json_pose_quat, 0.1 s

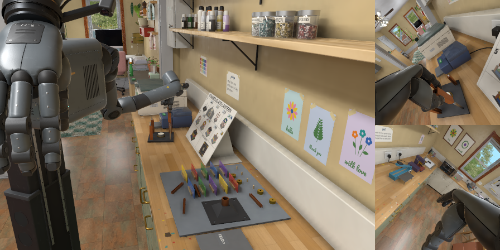R 479 -500 530, -1 0 -100, 50 -87 0, 96, tips 17 -13 122, 29 106 123, 6 107 125, -18 107 121. L 105 745 194, -2 3 -100, 62 -78 -3, 3, tips 17 -31 123, 24 -58 125, 6 -45 64, -14 -43 57. Base. Camera 740 -762 660, -31 89 -32, 94 33 0
{"right": {"position": [0.479, -0.500, 0.530], "rotation": [0.001, -0.966, -0.259, 0.004], "gripper": 0.096, "thumb": [0.017, -0.013, 0.122], "index": [0.029, 0.106, 0.123], "middle": [0.006, 0.107, 0.125], "ring": [-0.018, 0.107, 0.121]}, "left": {"position": [0.105, 0.745, 0.194], "rotation": [0.017, -0.944, -0.330, 0.003], "gripper": 0.003, "thumb": [0.017, -0.031, 0.123], "index": [0.024, -0.058, 0.125], "middle": [0.006, -0.045, 0.064], "ring": [-0.014, -0.043, 0.057]}, "base": [0.000, 0.000, 0.000]}

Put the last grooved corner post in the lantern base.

{"left": {"position": [0.104, 0.745, 0.193], "rotation": [0.016, -0.945, -0.328, 0.005], "gripper": 0.000, "thumb": [0.021, -0.048, 0.118], "index": [0.023, -0.040, 0.118]}}
